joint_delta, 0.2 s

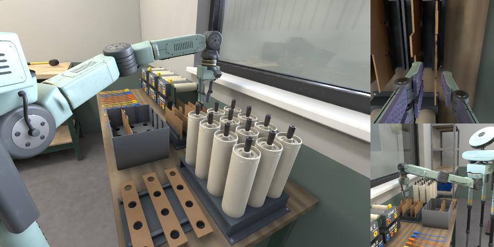R joints 3 106 88 55 77 101 81, 776 -334 153, -1 1 -100, 64 -77 -1, 24. Torso joints 605. Base. Camera -2 -407 403, 88 18 -44, 22 -97 5

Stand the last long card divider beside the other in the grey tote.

R499492504506508485497500 B500500500
